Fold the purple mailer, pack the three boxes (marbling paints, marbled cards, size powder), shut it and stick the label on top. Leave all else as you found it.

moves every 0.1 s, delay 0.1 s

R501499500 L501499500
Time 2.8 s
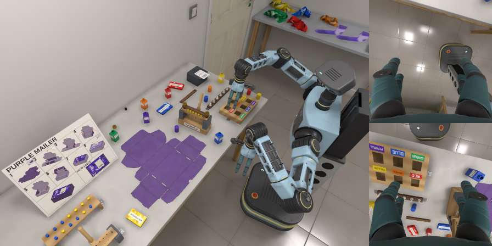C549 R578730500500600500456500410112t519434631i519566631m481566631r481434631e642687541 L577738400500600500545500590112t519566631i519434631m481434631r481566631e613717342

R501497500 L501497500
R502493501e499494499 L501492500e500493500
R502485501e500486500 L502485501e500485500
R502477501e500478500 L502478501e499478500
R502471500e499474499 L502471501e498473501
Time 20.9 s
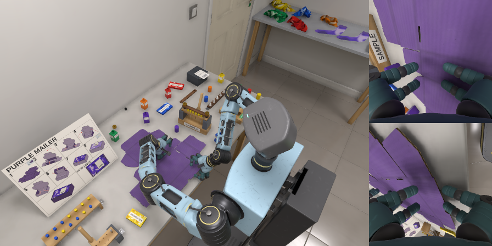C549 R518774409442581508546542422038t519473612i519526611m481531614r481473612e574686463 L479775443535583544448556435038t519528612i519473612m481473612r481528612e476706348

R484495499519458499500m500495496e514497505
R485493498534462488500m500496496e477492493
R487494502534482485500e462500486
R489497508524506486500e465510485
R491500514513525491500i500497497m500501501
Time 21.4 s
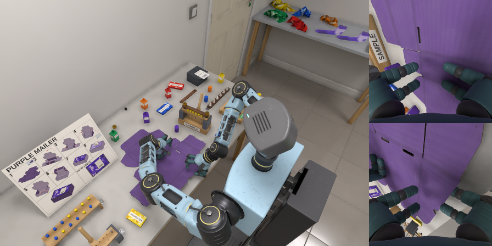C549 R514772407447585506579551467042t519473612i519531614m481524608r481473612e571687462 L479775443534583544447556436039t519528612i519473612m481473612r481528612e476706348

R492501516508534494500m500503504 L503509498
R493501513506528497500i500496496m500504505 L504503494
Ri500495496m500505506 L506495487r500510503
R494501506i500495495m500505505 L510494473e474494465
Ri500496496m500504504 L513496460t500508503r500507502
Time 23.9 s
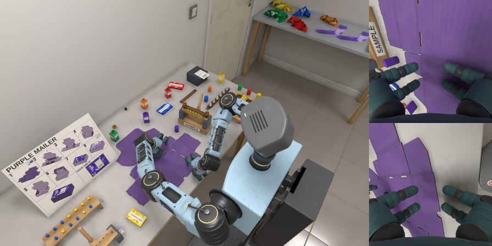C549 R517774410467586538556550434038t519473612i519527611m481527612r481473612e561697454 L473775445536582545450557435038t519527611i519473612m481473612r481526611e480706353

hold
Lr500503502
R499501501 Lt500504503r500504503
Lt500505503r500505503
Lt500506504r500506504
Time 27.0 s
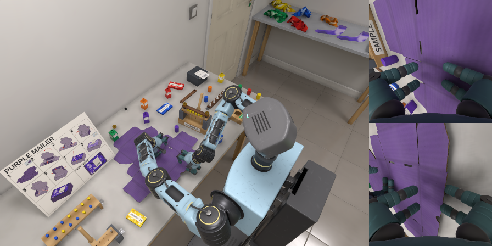C549 R506772416459587529569550448040t519473612i519529613m481526610r481473612e563689457 L473774444534583544449556435040t519529614i519473612m481473612r481530614e476705349

Rm500502502 L511501460r500500498
Ri500501501m500501501 L511509468t500502499r500497497
Ri500502502 L508513482
Rm500499499 Lt500502499
hold
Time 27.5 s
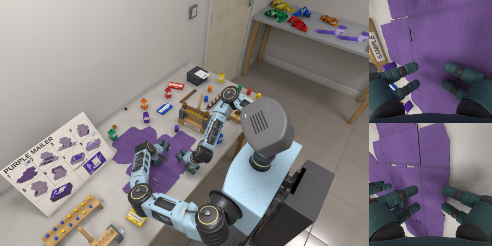C549 R505772416460586531569550447038t519473612i519527611m481528612r481473612e562689457 L476775433534582546450557435038t519527611i519473612m481473612r481527611e467705336

Lr500501501
L502506498r500502502
Lt500507503
R502500499500501500500 L501504500t500508504r500503503
R507500497500508500500 L497496506r500504503
R512500495500514500500 L492489514t500509504
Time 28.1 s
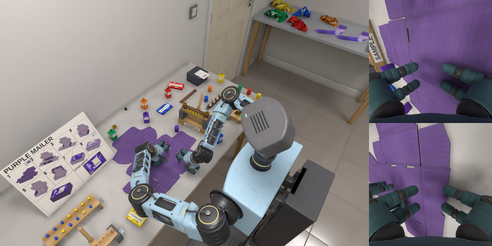C549 R505772416461587531568550447039t519473612i519527612m481527611r481473612e562690457 L476775433535583545450556435037t519526610i519473612m481473612r481525610e468705337

R512501496500513500500 L488489521501499500500r500504502
R508501497500509500500 L486492524t500505501r500501500
R506502497500506500500 L487496523t500499498r500499499
R505503497501505500500 L487498523t500498498
R505503498501504500500 L487499522501499501500t500498498
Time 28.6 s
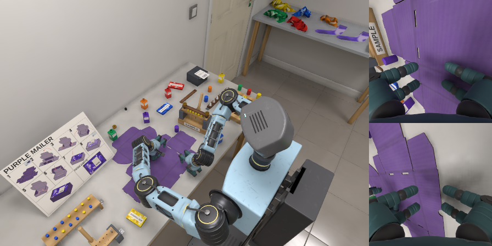C549 R509773415466587536559550437039t519473612i519527612m481527611r481473612e561693455 L470772442535582545450557435040t519529613i519473612m481473612r481528612e476704349

R504503498500503500500 L492499515e548492549
Le533494531
L502501499
hold
hold
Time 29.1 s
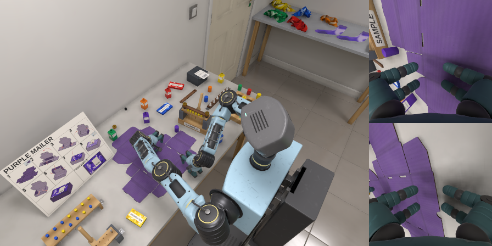C549 R510774415467587538557550435039t519473612i519527612m481527611r481473612e560694455 L467772447534582546451557435039t519528612i519473612m481473612r481528612e488702361

hold
R499499499 L502499498
hold
R499500499 L502500497
hold
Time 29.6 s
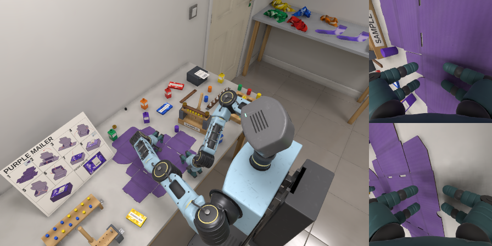C549 R510774414467587537557550435039t519473612i519527612m481527611r481473612e560694454 L467773447534582546450557435039t519528612i519473612m481473612r481528612e487703360

R500500499
hold
hold
hold
hold
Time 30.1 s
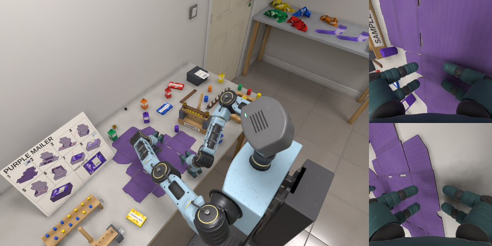C549 R509774414467587537557550435039t519473612i519527612m481527611r481473612e560694454 L467773447534582546450557435039t519528612i519473612m481473612r481528612e487703360

hold
R501499499
hold
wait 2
L497487496500499503500t500511510i500487512m500487512r500513512
L493477492500499506500t500519518i500479519m500479519r500521519
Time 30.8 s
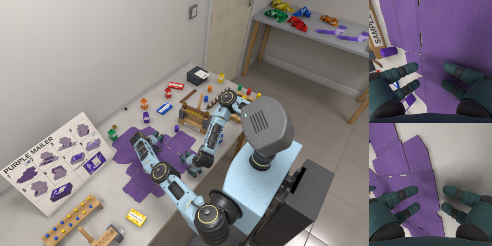C549 R510774414467587537557550435039t519473612i519527612m481527611r481473612e560694454 L467772447533582546450557434044t519530614i519470614m481470614r481530614e485704358

L489468488499499508500t500515516
L488463486499499510500i500489509m500489509
R499494499499502501500t500492506i500509507m500509507r500491507 L486458486499498511500t500504503
R493472498495509504500t500484517i500517519m500518519r500483519 L484458486500498512500
R485450497489516506500t500482517i500516517r500484517 L481461484500498513500
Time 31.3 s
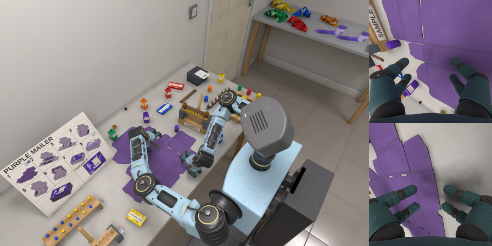C549 R509771414467587537554549432054t519465620i519535619m481535619r481465620e560693455 L460757442519587546444548432080t519548631i519451631m481451631r481549631e470700343

R475438499485520508500t500488511i500510511 L476469481499499513500e482480480
R467441504484522509500t500494504i500507504m500507504r500493504 L471478479499499513500
R456455514483524509500i500505502m500504502r500495502 L466490477499498513500
R448470524482525510500m500503501 L465502476499498513500
R441484533482526510500 L466514476499498513500
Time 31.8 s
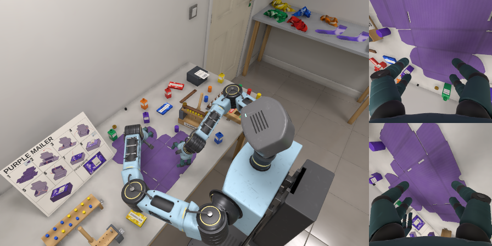C549 R493750417467590527522535409081t519452631i519548631m481548631r481452631e563687458 L447749434500589545438535430081t519548631i519451631m481451631r481549631e463694334

R438493540482526511500 L469523478499498513500
R438500544482526511500e491508493 L474530480499498513500
R443506548481526512500 L477534483499498512500
R452513553482526512500 L482535487499498510500
R464521557482526512500 L486533491499499507500
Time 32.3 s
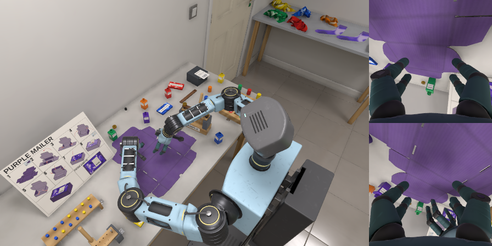C549 R468750436462591515482509402081t519452631i519549631m481549631r481451631e560691455 L434761426483588544434523428081t519548631i519451631m481451631r481549631e462698328

R476530560483525511500 L492530496
R485536559484524510500 L495525499
R490537551487520509500 L498516500
R493536539490515507500 L500507500500499501500
R495532524495509504500
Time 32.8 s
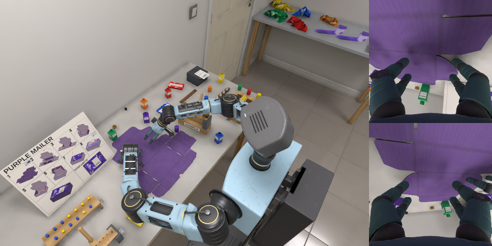C549 R460763458454588508452483414081t519452631i519549631m481549631r481451631e560700453 L432770425479588543434520428081t518548631i519451631m481451631r481549631e464702330

R497528512
R499519504 Lt501501500
hold
R501503500
Lt501501501
